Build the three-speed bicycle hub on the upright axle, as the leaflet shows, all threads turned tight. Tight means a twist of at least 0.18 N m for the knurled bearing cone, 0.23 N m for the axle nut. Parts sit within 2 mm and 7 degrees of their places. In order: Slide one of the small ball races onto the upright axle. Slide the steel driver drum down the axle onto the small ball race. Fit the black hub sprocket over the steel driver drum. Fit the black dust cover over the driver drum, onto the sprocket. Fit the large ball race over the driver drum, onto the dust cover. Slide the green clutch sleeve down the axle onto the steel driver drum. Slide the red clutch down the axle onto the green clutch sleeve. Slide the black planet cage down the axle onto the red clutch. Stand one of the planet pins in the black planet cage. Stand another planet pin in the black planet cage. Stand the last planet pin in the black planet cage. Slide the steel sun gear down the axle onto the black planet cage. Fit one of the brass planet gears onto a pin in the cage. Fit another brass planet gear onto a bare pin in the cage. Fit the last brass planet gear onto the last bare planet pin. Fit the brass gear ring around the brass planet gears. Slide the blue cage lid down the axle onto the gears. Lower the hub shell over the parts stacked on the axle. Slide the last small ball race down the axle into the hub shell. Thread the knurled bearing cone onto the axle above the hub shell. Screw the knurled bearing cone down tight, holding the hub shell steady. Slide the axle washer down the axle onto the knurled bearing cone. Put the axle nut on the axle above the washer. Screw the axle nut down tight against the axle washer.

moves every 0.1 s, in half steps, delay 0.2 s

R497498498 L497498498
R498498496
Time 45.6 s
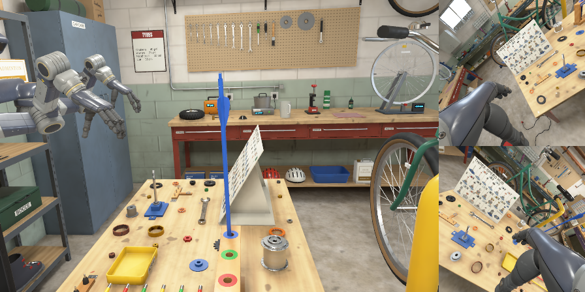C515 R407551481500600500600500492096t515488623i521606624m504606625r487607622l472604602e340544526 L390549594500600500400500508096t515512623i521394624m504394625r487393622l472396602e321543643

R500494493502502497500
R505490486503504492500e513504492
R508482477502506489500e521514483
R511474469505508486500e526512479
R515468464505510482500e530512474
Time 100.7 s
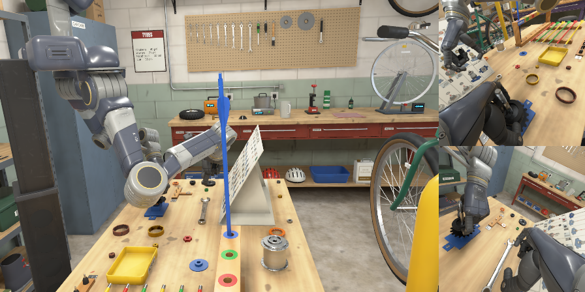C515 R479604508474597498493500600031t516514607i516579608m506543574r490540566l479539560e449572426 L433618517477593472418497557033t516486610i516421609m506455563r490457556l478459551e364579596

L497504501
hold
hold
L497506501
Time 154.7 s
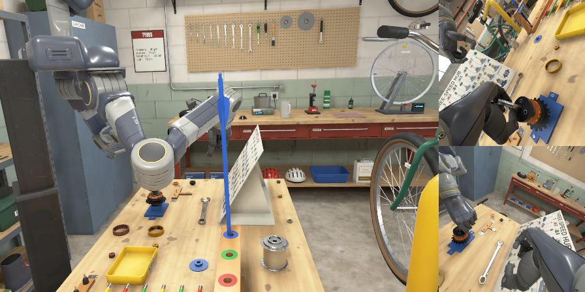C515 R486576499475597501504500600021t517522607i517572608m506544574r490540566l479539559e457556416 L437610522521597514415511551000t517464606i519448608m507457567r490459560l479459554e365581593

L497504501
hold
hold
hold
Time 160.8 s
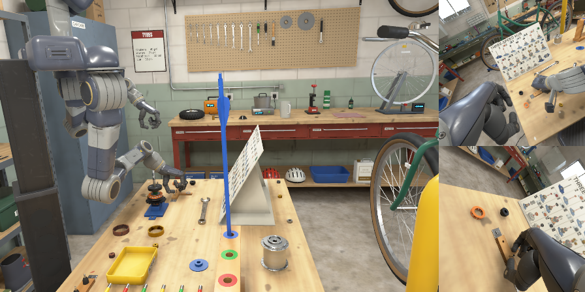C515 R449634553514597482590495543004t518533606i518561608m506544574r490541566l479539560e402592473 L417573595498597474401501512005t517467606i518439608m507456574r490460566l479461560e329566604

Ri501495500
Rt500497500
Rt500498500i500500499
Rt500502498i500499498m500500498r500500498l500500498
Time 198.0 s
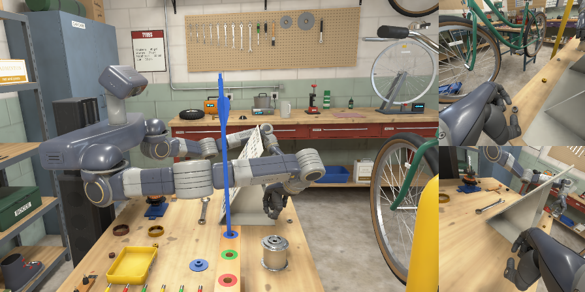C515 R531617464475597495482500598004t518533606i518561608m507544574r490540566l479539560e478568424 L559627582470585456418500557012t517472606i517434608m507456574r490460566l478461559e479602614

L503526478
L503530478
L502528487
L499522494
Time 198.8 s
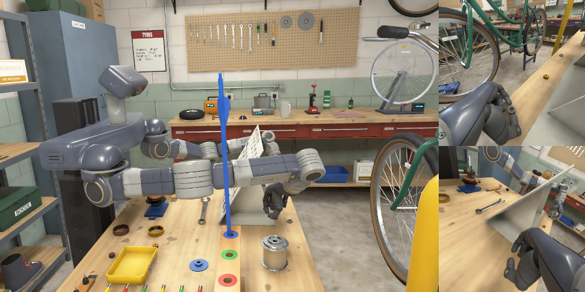C515 R531617464475597495482500598004t518533606i518561608m507544574r490540566l479539560e478568424 L560636577470585456418500557012t517472606i517434608m507456574r490460566l478461559e480607611

L498500499i501505500
Li500505500
Li500505500
Li500501500
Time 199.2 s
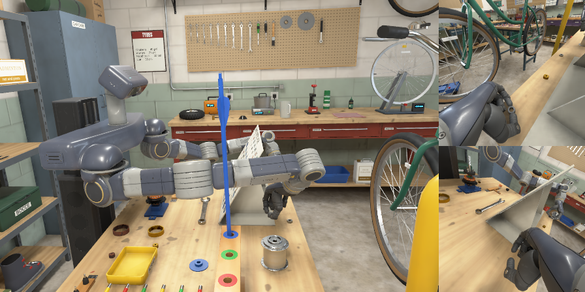C515 R531617464475597495482500598004t518533606i518561608m507544574r490540566l479539560e478568424 L560636577470585456418500557005t517468607i518439608m507456574r490460566l478461559e480607611

Lt500500498i500502498
Lt501497498i501504497m500500497r500500497l501499498
Lt501495497i501506496
Lm500500497r500500497l501500497
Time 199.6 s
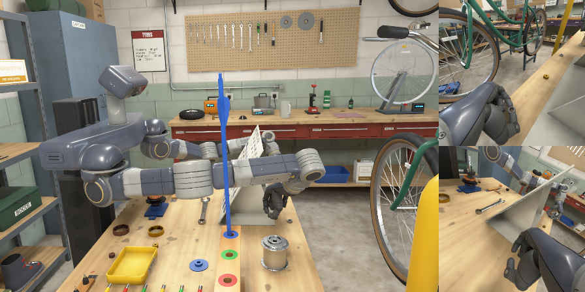C515 R531617464475597495482500598004t518533606i518561608m507544574r490540566l479539560e478568424 L560636577470585456418500557005t517468606i518441608m507456574r490460566l478461559e480607611

Lt500494497i501507497m500500497r500500497l500500498
Lt500494498m500500497r500500497l500500498
Lm500500497r500500497l500500498
L498496499m500500497r500500497l501499498
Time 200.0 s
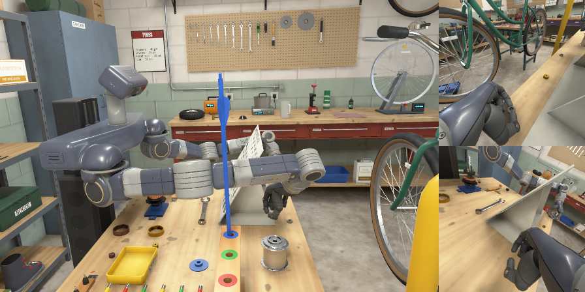C515 R531617464475597495482500598004t518533606i518561608m507544574r490540566l479539560e478568424 L560636577470585456418500557003t518467606i518441608m507456570r490460562l479460556e480607611

L498488499
L496478499t500494497m500500497r500499497l500499498
L493470503501504498500
L491466510500508500500m500500497l500500498
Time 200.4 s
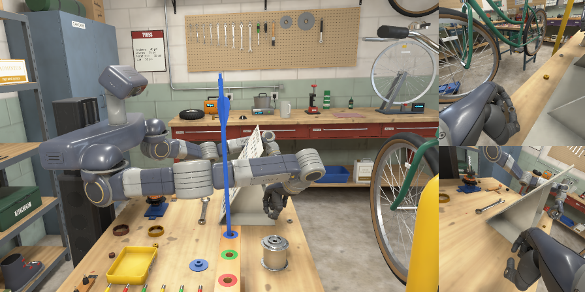C515 R531617464475597495482500598004t518533606i518561608m507544574r490540566l479539560e478568424 L561635577470585456418500557003t518467606i518441608m507456567r490460559l479460554e480607611

L485456519500514500500
L480444525500520500500m500499498r499499499l500499499
L479438524500518500500
L477442520500514500500
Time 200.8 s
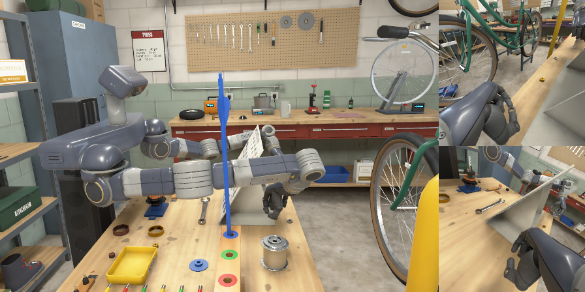C515 R531617464475597495482500598004t518533606i518561608m507544574r490540566l479539560e478568424 L559628580468585458421500562003t518467606i518441608m507456564r490459557l479459552e481602611

L481456514500508500500r500498499
L487470508500504500500e502478501
L492484502e503482502
L496494499
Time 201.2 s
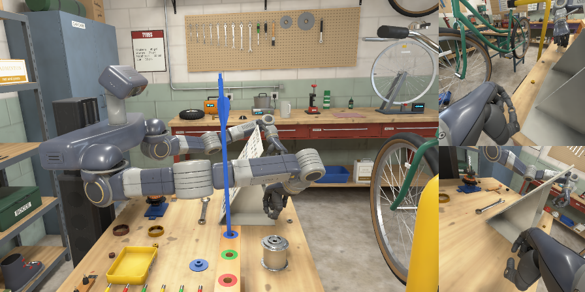C515 R531617464475597495482500598004t518533606i518561608m507544574r490540566l479539560e478568424 L555616585464585462428500569003t518467606i518441608m507455563r490458556l478458551e484594611

hold
hold
R496498499 L497498498
R496492499e504494505 L497490498e506490494
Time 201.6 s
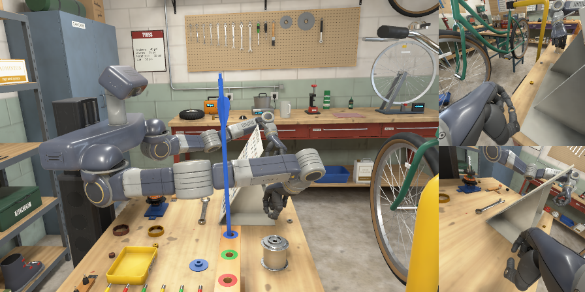C515 R531617464475597495482500598004t518533606i518561608m507544574r490540566l479539560e478569424 L554614585463585462429500570003t518467606i518441608m507455563r490457556l478458551e483592612

R497482498e504484505 L497480498e506480494
R497472498e504476505 L497472498e503470495
R496466499e504470505 L497466498e503464495
R496458499e504464505 L497458498e506458494
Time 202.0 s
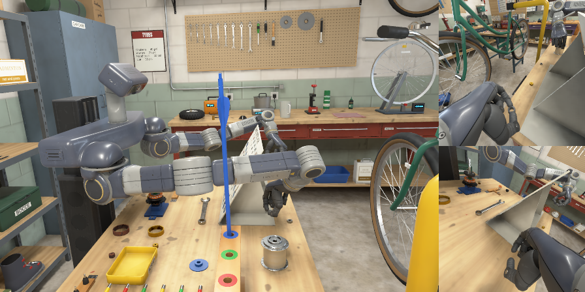C515 R531614464475597495482500598004t518533606i518561608m507544574r490540566l479539560e478566424 L554611585463585462429500570003t518467606i518441608m507455563r490457556l478458551e483590612

R498450499e504460508 L497450498e506452494
R498448499e504458508 L497446498e506448494
R496452499e503458507 L496450499e506450494
R497456498e504460505 L497456498e506456494
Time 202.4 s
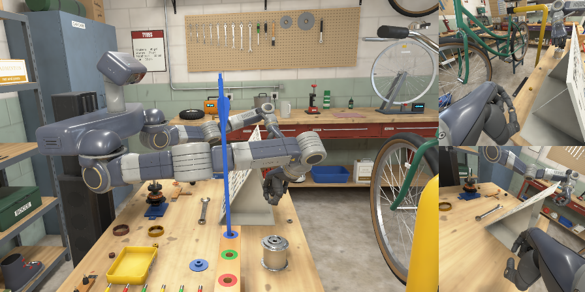C515 R531604464475597495482500598004t518533606i518561608m507544574r490540566l479539560e478558424 L554602585463585462429500570003t518467606i518441608m507455563r490457556l478458551e483581612

R497456498e504460505 L498454499e506454494
R496456499e504460505 L497454498e506454494
R497456498e504460505 L497456498e505454496
R497456498e504460505 L497456498e503454495
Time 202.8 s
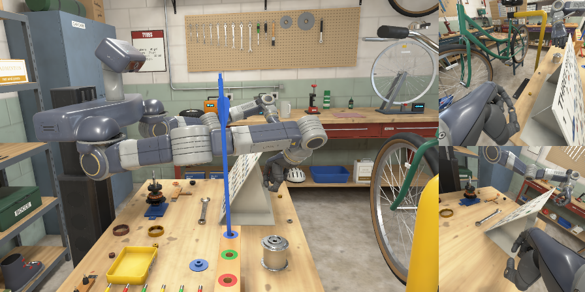C515 R531594464475597495481500598004t518533606i518561608m507544574r490540566l479539560e478548424 L554591585463585462429500570003t518467606i518441608m507455563r490457556l478458551e484571612

R496456499e504460505 L496454499e505454496
R496456499e503460507 L496454499e505454496
R497462498e504466508 L497462498e505460496
R498466499e506472506 L497468498e503464495
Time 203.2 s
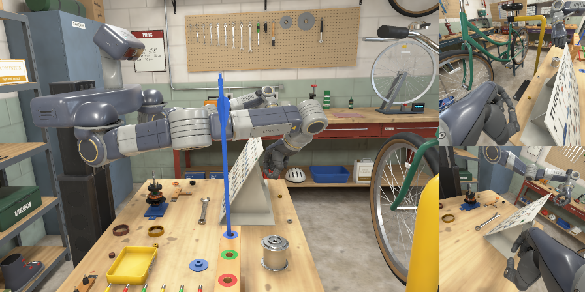C515 R530584464475597495482500598004t518533606i518561608m507544574r490540566l479539560e478538424 L554582585463585462429500570003t518467606i518441608m507455563r490457556l478458551e483561612

R497460501e504466505 L497458498e504458493
R496454499e504460505 L497452498e506454494
R495458497e504462505 L497458498e505456496
R495462497e504464505 L497460498e505458496
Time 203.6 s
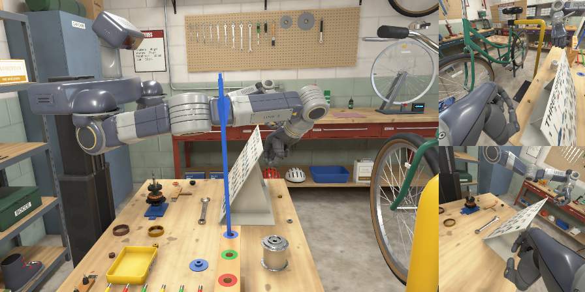C515 R531575464475597495481500598004t518533606i518561608m507544574r490540566l479539560e478530425 L554573585463585462429500570003t518467606i518441608m507455563r490457556l478458551e483553612

R497460498e504464505 L497458498e506458494
R497456501e506462506 L497456498e504456493
R496458499e504460508 L495456497e503456495
R496462499e503464507 L495460497e503460495
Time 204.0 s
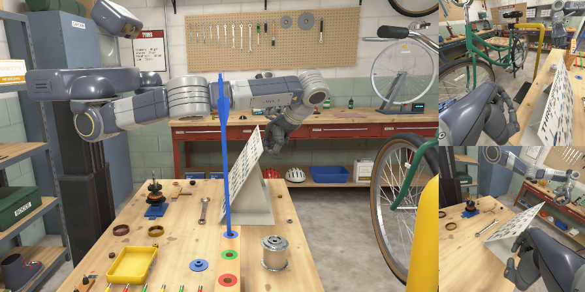C515 R531566464475597495482500598004t518533606i518561608m507544574r490540566l479539560e478521424 L554564585463585462429500570003t518467606i518441608m507455563r490457556l478458551e484544612

R497460498e504466505 L496460499e506460494
R497458498e504464505 L497458498e506454494
R497460498e504462505 L497460498e505454496
R496466499e504462505 L497464498t499495498i502508496e503458495
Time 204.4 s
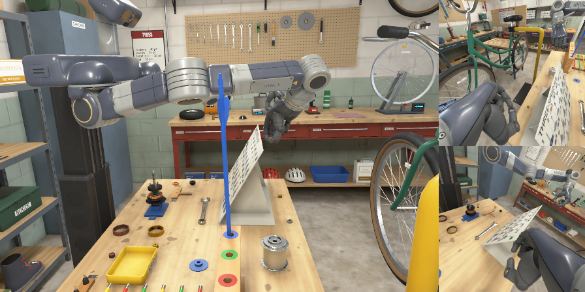C515 R531556464475597495482500598004t518533606i518561608m507544574r490540566l479539560e478509424 L554554585463585462429500570003t518467606i518441608m507455563r490457556l478458551e483532612

R496474499e504470505 L497472498e503468495
R496482499e504484505 L497482498e503480495
hold
R497496498
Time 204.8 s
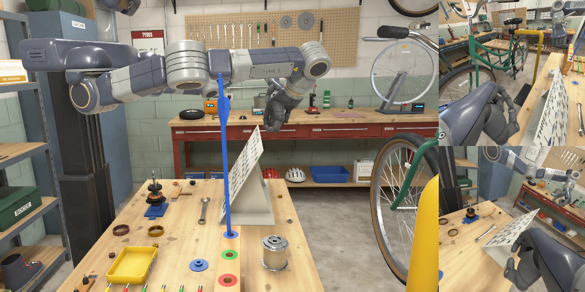C515 R531551464475597495482500598004t518533606i518561608m507544574r490540566l479539560e478503424 L554548585463585462429500570003t517467606i519442608m507455563r490457556l478458551e483527612

L495496497
hold
L496496499
hold
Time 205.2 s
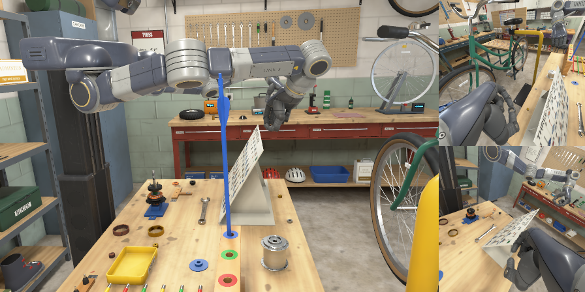C515 R531550464475597495482500598004t518533606i518561608m507544574r490540566l479539560e478502424 L554548585463585462429500570003t517467606i519442608m507455563r490457556l478458551e483526612

B499499504
B497497513
B494494525
B492491536
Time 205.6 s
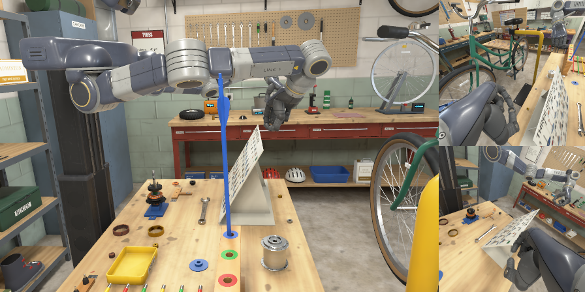C515 R531550466475597495480500598004t518533606i518561608m507544574r490540566l479539560e478502425 L553548587464585462428500569003t517467606i519442608m507455563r490457556l478458551e481526613

B490489545
B488487553
B487485561
Lt501495497 B486484568
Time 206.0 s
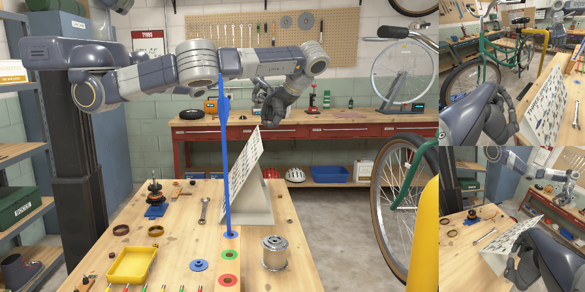C515 R531550477475597492469500595004t518533606i518561608m507544574r490540566l479539560e483502429 L539548601468585458420500560003t517467606i519442608m507455563r490457556l478458551e468526617

B485483572
B484482575
B484481577
B484481577
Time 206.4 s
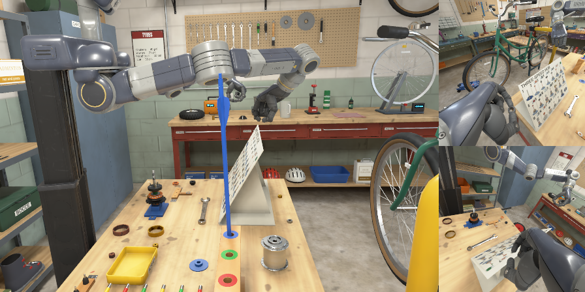C515 R529550499478597487450500586004t518533606i518561608m507544574r490540566l479539560e491502442 L510548621478585452409500542003t517467606i519442608m507455563r490457556l478458551e439526622

B484481575
B484482571
L499498494 B486484566
B487486559
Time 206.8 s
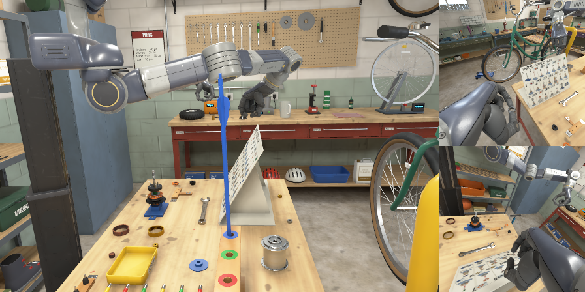C515 R519550524482597482429500570004t518533606i518561608m507544574r490540566l479539560e499502461 L470548637491585448401500517003t517467606i519442608m507455563r490457556l478458551e396526619

B489488552
B491490543
B493492533
B495495522
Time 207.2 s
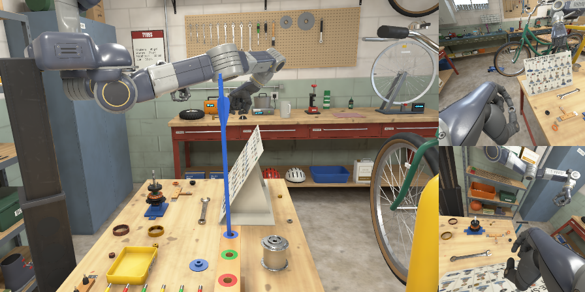C515 R511550537485597479419500559004t518533606i518561608m507544574r490540566l479539560e500502471 L445548642499585447400500502003t517467606i519442608m507455563r490457556l478458551e378526614

B497497511
hold
hold
hold
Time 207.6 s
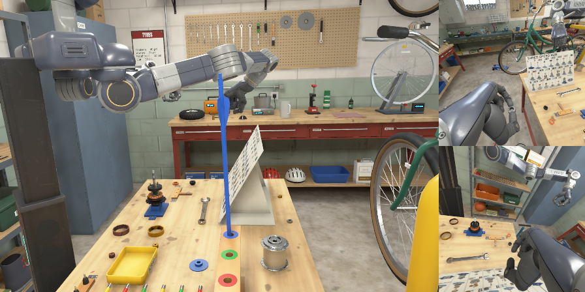C515 R508550542486597478416500554004t518533606i518561608m507544574r490540566l479539560e500502476 L436548642502585447400500496003t517467606i519442608m507455563r490457556l478458551e368526610

hold
hold
hold
hold
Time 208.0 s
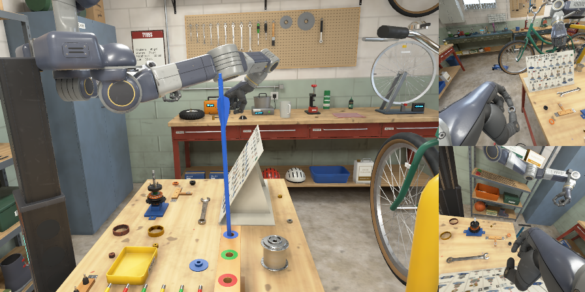C515 R508550542486597478416500554004t518533606i518561608m507544574r490540566l479539560e500502476 L436548643502585447400500497003t517467606i519442608m507455563r490457556l478458551e368526609

hold
R496502488 L498504484
R490508476500502500500 L499510470500498500500t502495498
R485514458500504500500 L496516449
R480520443500506500500 L496522427500498500500
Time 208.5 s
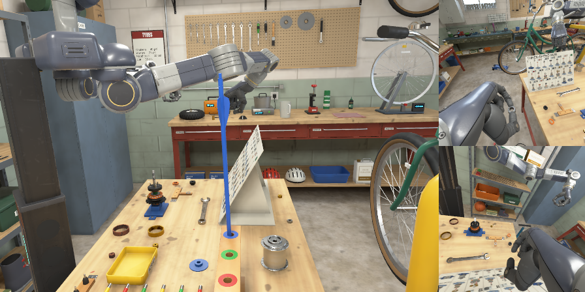C515 R508550541486597478416500554004t518533606i518561608m507544574r490540566l479539560e500502475 L436548641502585447400500497003t517467606i519442608m507455563r490457556l478458551e367527609

R478528429500508500500e515514414 L497530411
R478538422502508501500 L498534402500502500500
R481548422502510501500 L501536399500508500500e469556474
R483552426500510500500 L503536399500512500500e478548475
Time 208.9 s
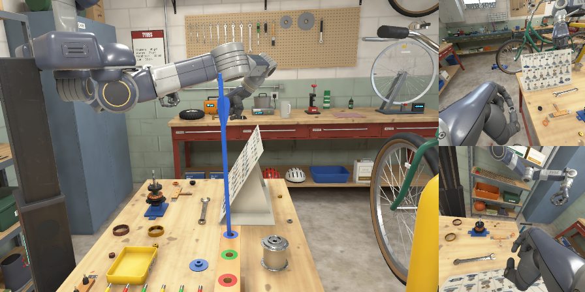C515 R504555530486597478418501558004t518533606i518561608m507544574r490540566l479539560e504502459 L435554628503585447400500495003t519467607i519442608m507455563r490457556l478458551e356540606

R488548436500508500500 L503536399498516499500e487544477
R492542451500508500500 L502536400498520499500
R495532468499506502500 L501536402500524500500
R497520479499504502500 L502534400500526500500
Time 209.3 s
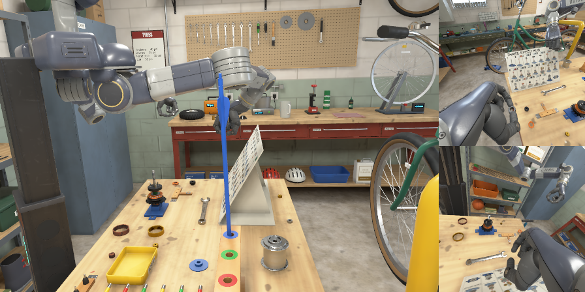C515 R500567513484597480423500564004t518533606i518561608m507544574r490540566l479539560e503507437 L436563602497585448400500505003t519467607i519442608m507455563r490457556l478458551e350554599

R498510489 L502534400499526502500e510530482
L502534400499524502500e510528482
L502534400498520499500e509530480
L501534399498518499500
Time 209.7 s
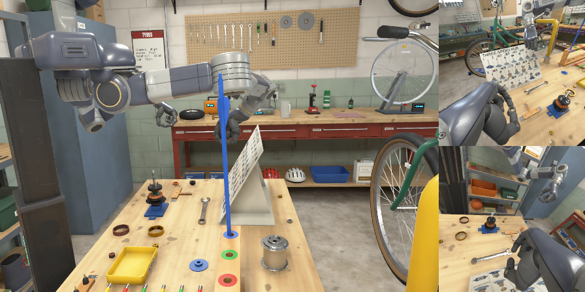C515 R500571509483596480425500566004t518533606i518561608m507544574r490540566l479539560e503509435 L436570583488585449403500522003t519467607i519442608m507455563r490457556l478458551e351560595

L498534400500518500500
L498534400500516500500
L500534401500514500500
L498534400500514500500e515524478
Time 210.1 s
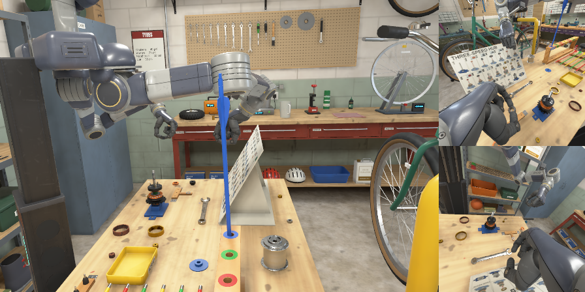C515 R500571509483596480425500566004t518533606i518561608m507544574r490540566l479539560e503509435 L436578561480585451407500537003t519467607i519442608m507455563r490457556l478458551e353567590

L495534400500514500500e516522480
L496532403500514500500e518524476
L497528411498512499500e520522477
L497526426499508497500e517518482
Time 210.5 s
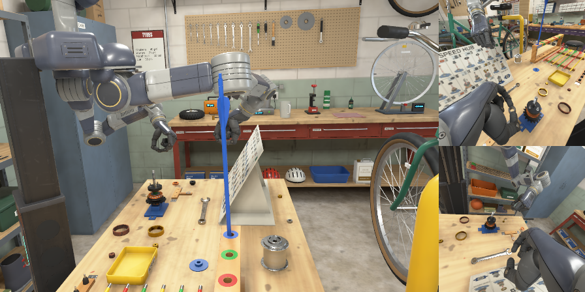C515 R500571509483596480425500566004t518533606i518561608m507544574r490540566l479539560e503509435 L436586539474585454412499547003t519467607i519442608m507455563r490457556l478458551e356573585

L497518447501506498500e513512487
L496510466e510506492
L497504483
hold
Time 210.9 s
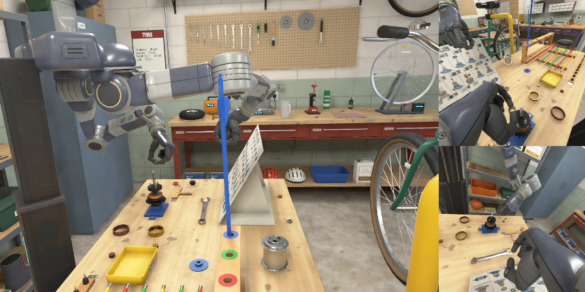C515 R500571509483596480425500566004t518533606i518561608m507544574r490540566l479539560e503509435 L436592523471585456416500554003t519467607i519442608m507455563r490457556l478458551e360577581

hold
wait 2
L497500501
R497498501 L496500502
L496500502
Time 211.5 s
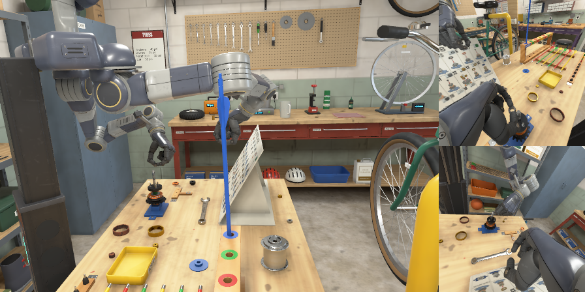C515 R500571509483596480425500566004t518533606i518561608m507544574r490540566l479539560e503509435 L436592521472585456416500554003t519467607i519442608m507455563r490457556l478458551e360578580

hold
R497498501 L497500501
hold
Lt499494497
L494500494
L489502488
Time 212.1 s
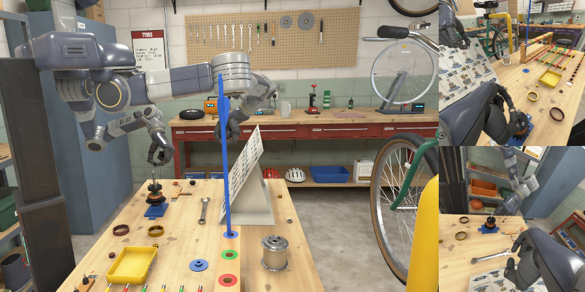C515 R500571510483596480425500566004t518533606i518561608m507544574r490540566l479539560e503509435 L436593521472585456416500554003t519467607i519442608m507455563r490457556l478458551e360578580

L486504485501500498500
L486504485
L491506489
L496508495
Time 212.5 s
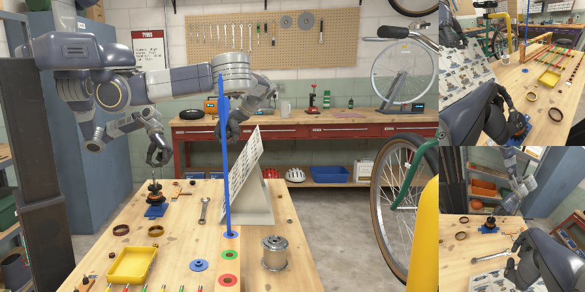C515 R500571510483596480425500566004t518533606i518561608m507544574r490540566l479539560e503509435 L434593519472585456416500554003t518467606i519442608m507455563r490457556l478458551e358579578

L498508499
L498508499
L498510499
L497508501
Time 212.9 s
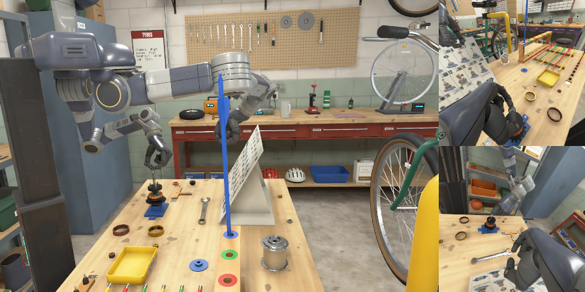C515 R500571510483596480425500566004t518533606i518561608m507544574r490540566l479539560e503509435 L433595518472585456416500554003t518467606i519442608m507455563r490457556l478458551e357579577

L497506501
hold
hold
hold
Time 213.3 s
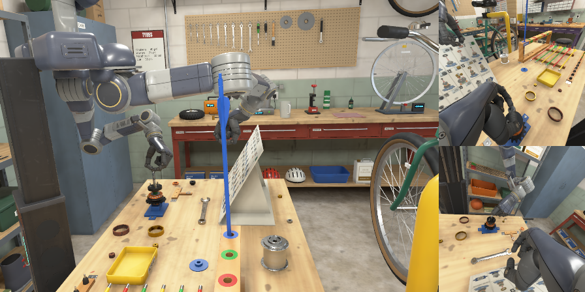C515 R500571509483596480425500566004t518533606i518561608m507544574r490540566l479539560e503509435 L433597517472585456416500554003t518467606i519442608m507455563r490457556l478458551e357580577

L497508501
L496520499
L496536499
L496548502
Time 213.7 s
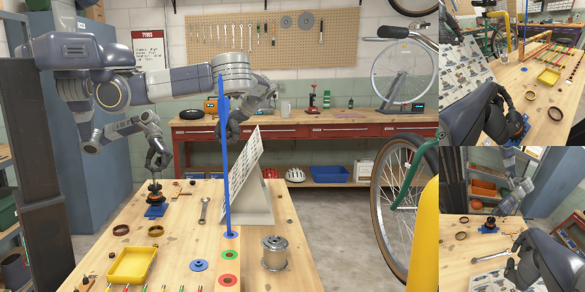C515 R500571510483596480425500566004t518533606i518561608m507544574r490540566l479539560e503509435 L433598518472585456416500554003t518467606i519442608m507455563r490457556l478458551e356580576

L497546501
L497536501
L496524502
L496514499t501496498i500506496
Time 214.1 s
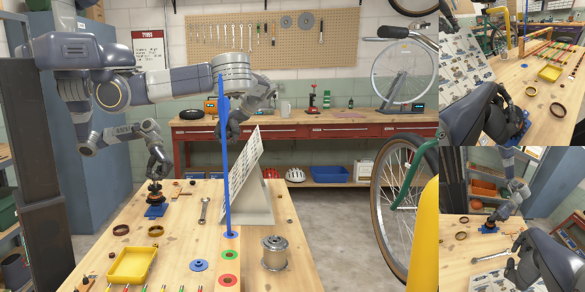C515 R500571510483596480425500566004t518533606i518561608m507544574r490540566l479539560e503509435 L433607517472585456416500554003t518467606i519442608m507455563r490457556l478458551e354581573

L497508501t500499500i500502499
Lt500501500i500499500
L497498501t500503500i501498500
Lt499504500i500497500
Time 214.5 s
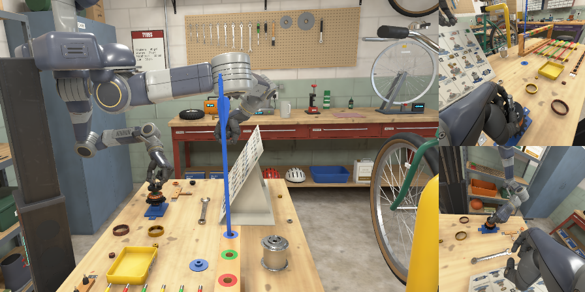C515 R500571510483596480425500566004t518533606i518561608m507544574r490540566l479539560e503509435 L433611518472585456416500554004t518467606i519441608m507455563r490457556l478458551e353582573

Lt500504500i500496500
Lt500501500
Li499497500m500501504r500501504l500502502
Li499499499m500501506l500501503
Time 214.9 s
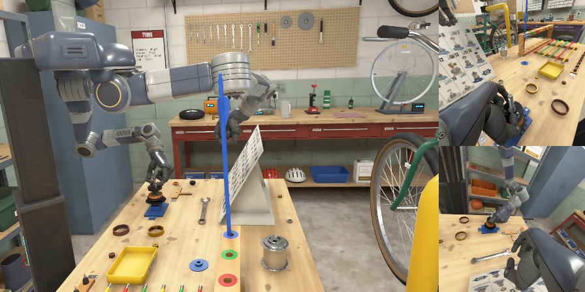C515 R500571510483596480425500566004t518533606i518561608m507544574r490540566l479539560e503509435 L433610518472585456416500554010t517471606i519437609m507455563r490457556l478458551e353582573

Lr500502507l501502506
Lm499500506
Lm499500506r500500503l500500503
Lr500500502l500500502
